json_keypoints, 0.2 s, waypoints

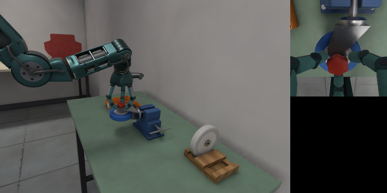R 545 119 147, -1 -1 -100, -37 -93 1, 41, tips 0 -30 152, 24 14 152, -24 14 152. Base. Camera 367 -528 446, 38 85 -36, 92 -38 6
{"arm": {"points": [545.4, 120.1, 267.4, 556.1, 147.7, 147.1, 533.4, 90.8, 147.6], "thumb": [0.0, -30.3, 152.1], "index": [24.5, 14.1, 151.7], "middle": [-24.5, 14.1, 152.3]}, "base": [0.0, 0.0, 0.000]}

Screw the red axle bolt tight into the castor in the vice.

{"arm": {"points": [545.8, 119.7, 268.3, 541.5, 148.8, 148.2, 547.9, 89.8, 148.4], "thumb": [0.0, -28.2, 152.1], "index": [23.5, 13.1, 152.7], "middle": [-22.5, 13.1, 152.3]}}
